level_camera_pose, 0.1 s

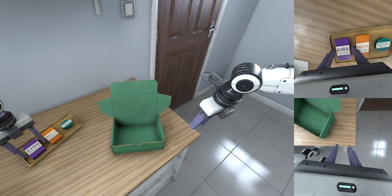R 207 429 326, -16 97 19, 88 6 46, 40. L -514 550 289, 0 100 0, 53 0 85, 71. Base. Camera 1355, 0 66 75, 100 0 0
R552607332484597519588506546040 L372638322500600500553500585071 B500500500

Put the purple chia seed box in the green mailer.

L372638322500600500553500585069
